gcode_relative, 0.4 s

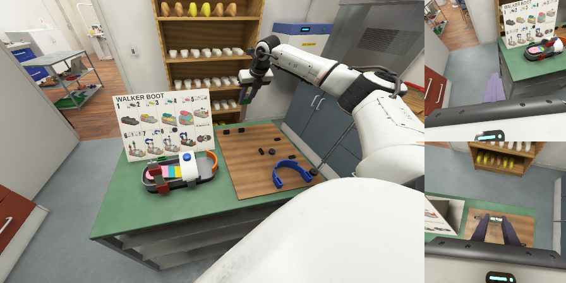R 585 -553 207, 38 -17 -91, -39 -92 1, 35. L 436 331 258, 66 -38 -65, -50 -87 0, 0. Base. Head -35 42. Camera 139 -48 524, 61 -42 -67, -57 -82 0

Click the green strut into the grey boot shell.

T1 G91 G1 X3.2 Y73.9 Z80.6 A-0.1 B-0.9 C0.9 S0.3
